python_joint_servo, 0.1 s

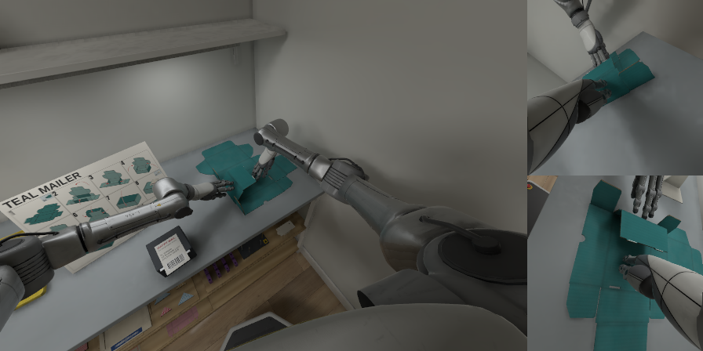R joints 48 27 -37 60 55 -84 -56, 712 -283 47, -4 -48 -88, 12 87 -48, 38, tips 30 105 101, 29 152 109, 5 166 110, -19 157 105. L joints 52 36 -79 89 57 -29 6, 638 27 24, 4 -9 -100, -45 89 -10, 40, tips 30 -105 101, 28 -152 108, 5 -168 106, -19 -157 105. Torso joints 824. Base. Head -19 48. Camera 128 -25 721, 64 -22 -74, -32 -95 0
right.servo_j([0.841, 0.475, -0.652, 1.054, 0.958, -1.465, -0.981])
right.gripper.move(0.038)
right.move_thumb(0.030, 0.105, 0.101)
right.move_index(0.029, 0.152, 0.109)
right.move_middle(0.005, 0.166, 0.110)
right.move_ring(-0.019, 0.157, 0.105)
left.servo_j([0.905, 0.631, -1.371, 1.557, 0.994, -0.504, 0.110])
left.gripper.move(0.040)
left.move_thumb(0.030, -0.105, 0.101)
left.move_index(0.028, -0.152, 0.108)
left.move_middle(0.005, -0.168, 0.106)
left.move_ring(-0.019, -0.157, 0.105)
torso.move(0.824)
base.move(0.000, 0.000, 0.000)
head.move(-0.326, 0.831)

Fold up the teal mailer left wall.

right.servo_j([0.859, 0.450, -0.700, 1.008, 0.917, -1.478, -0.961])
right.gripper.move(0.023)
right.move_index(0.028, 0.154, 0.105)
right.move_middle(0.005, 0.156, 0.120)
left.servo_j([0.920, 0.689, -1.380, 1.618, 1.009, -0.558, 0.119])
left.move_index(0.029, -0.155, 0.104)
left.move_middle(0.006, -0.168, 0.107)
